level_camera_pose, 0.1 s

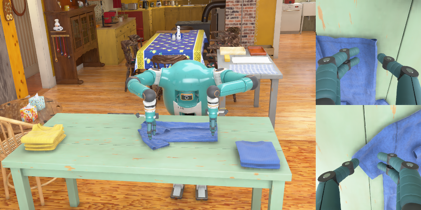R -73 812 1677, -1 100 -1, 16 1 99, 36, tips 0 -27 146, 12 26 147, -12 26 147. L 279 818 1710, 1 100 0, -16 0 -99, 36, tips 0 27 146, 12 -26 147, -12 -26 147. Base. Camera 1661, -2 35 94, 100 4 0
R482703669499600499516501599036t500500500i500500500m500500500 L570704678501600500484500401036t500500500i500500500m500500500 B500500500

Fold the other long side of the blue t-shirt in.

R483708669499600500516501599036i500501500m500501500 L570708677501600501484501401036
